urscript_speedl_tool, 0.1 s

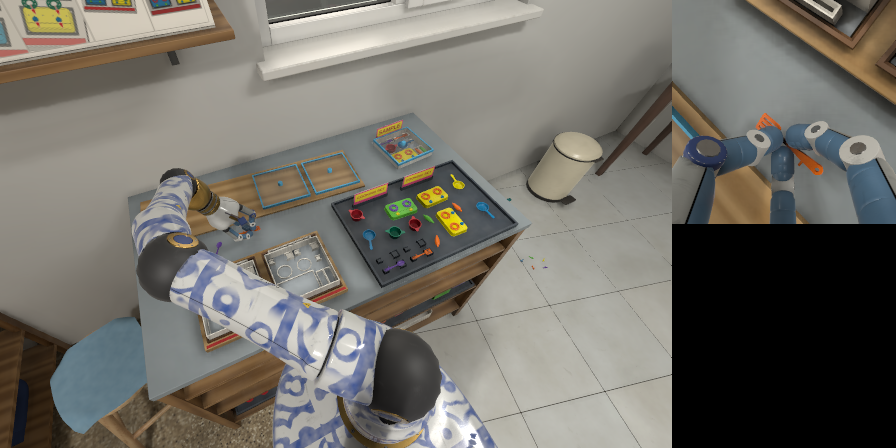R -251 736 546, 41 90 17, -79 44 -42, 5, tips 0 -10 146, 10 5 146, -10 5 146. Base. Camera 781, 0 79 61, 100 0 0

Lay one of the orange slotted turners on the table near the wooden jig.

speedl(in_tool([0.000, 0.025, 0.054, 0.00, 0.00, 0.00]), a=5)
rq_move(253)
set_thumb([0.000, 0.000, 0.000])
set_index([0.000, 0.000, 0.000])
set_middle([0.000, 0.000, 0.000])
set_base([0.000, 0.000, 0.00])
